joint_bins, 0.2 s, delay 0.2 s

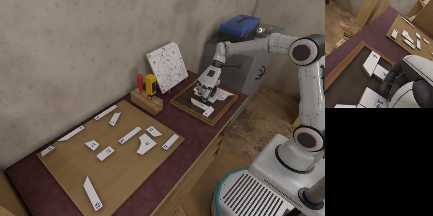R joints 10 25 93 6 94 -146, 574 22 25, -3 -3 -100, -12 99 -3, 22, tips 24 36 155, 24 97 157, 9 62 105, -14 57 92, -30 55 84. Torso joints 408. Base. Camera 119 822 744, 54 -50 -67, -67 -74 1

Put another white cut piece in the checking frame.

124 125 125 127 132 132 42 128 128 128 128 128 128 128 128 128 128 128 128 128 128 128 128 128 128 128
